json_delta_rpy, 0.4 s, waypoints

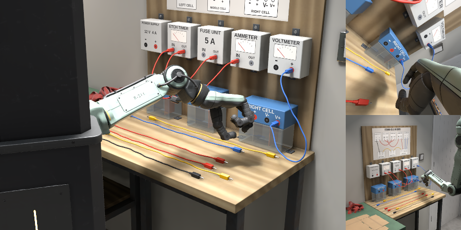R 183 -569 98, -32 -35 -88, 14 -94 32, 9, tips 22 36 129, 23 76 131, 8 53 90, -13 48 80. Base. Camera -955 -41 592, 91 -26 -33, -27 -96 0

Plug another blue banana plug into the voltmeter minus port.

{"arm": {"position": {"x": 54.6, "y": -20.1, "z": -7.4}, "rotation": {"roll": 2.2, "pitch": 16.6, "yaw": 19.3}, "thumb": {"thumb_x": -0.1, "thumb_y": 0.2, "thumb_z": 0.0}, "index": {"index_x": 0.0, "index_y": 0.4, "index_z": -0.4}, "middle": {"middle_x": 0.0, "middle_y": 0.3, "middle_z": -0.1}, "ring": {"ring_x": 0.0, "ring_y": 0.3, "ring_z": -0.7}}, "base": {"forward": 0.1, "left": 0.0, "turn_left": 0.0}}
